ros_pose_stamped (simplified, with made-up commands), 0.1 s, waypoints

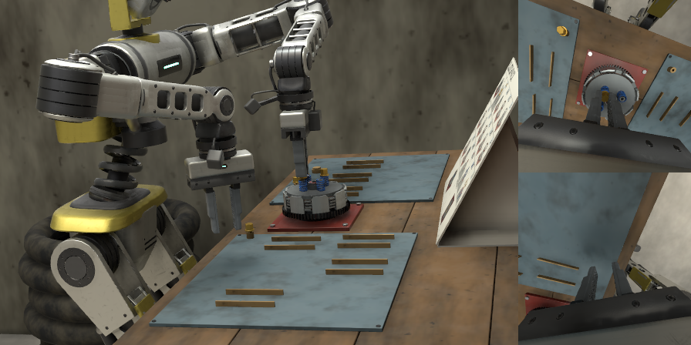R 284 -241 62, 0 0 -100, -86 -51 0, 28. L 365 -13 101, 0 0 -100, -9 100 0, 12. Base. Camera 801 -1585 471, -31 93 -22, 95 29 -10
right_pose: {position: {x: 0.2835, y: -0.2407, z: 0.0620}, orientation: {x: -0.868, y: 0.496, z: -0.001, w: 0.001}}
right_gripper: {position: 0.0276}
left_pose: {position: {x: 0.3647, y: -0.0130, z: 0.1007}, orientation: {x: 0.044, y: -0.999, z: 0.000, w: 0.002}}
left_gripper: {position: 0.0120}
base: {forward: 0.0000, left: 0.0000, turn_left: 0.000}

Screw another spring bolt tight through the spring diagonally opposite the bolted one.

right_pose: {position: {x: 0.2830, y: -0.2416, z: 0.0620}, orientation: {x: -0.868, y: 0.496, z: -0.001, w: 0.001}}
left_pose: {position: {x: 0.3658, y: -0.0140, z: 0.1014}, orientation: {x: -0.410, y: -0.912, z: 0.000, w: 0.000}}
left_gripper: {position: 0.0084}
base: {forward: -0.0003, left: 0.0001, turn_left: 0.000}
